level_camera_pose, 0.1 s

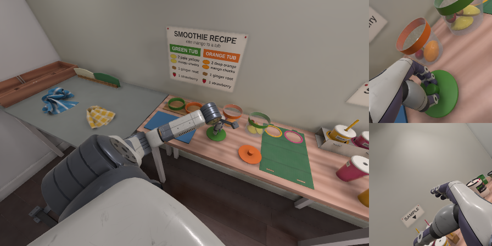R 564 244 -97, 6 2 100, 93 -36 -5, 96, tips 15 -12 123, 21 106 124, 4 106 125, -13 107 122, -28 104 102. L 175 571 508, 0 100 0, -55 0 -84, 17, tips 15 -29 124, 24 -61 126, 6 -62 125, -10 -40 59, -21 -40 54. Base. Head 48 45. Camera 599, 0 71 71, 100 0 0
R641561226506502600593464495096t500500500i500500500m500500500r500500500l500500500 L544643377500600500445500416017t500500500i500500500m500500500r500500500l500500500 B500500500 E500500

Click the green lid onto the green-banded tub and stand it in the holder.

L544642377500600500445500416002t502482495i498510497m500508497r500499498l500500498
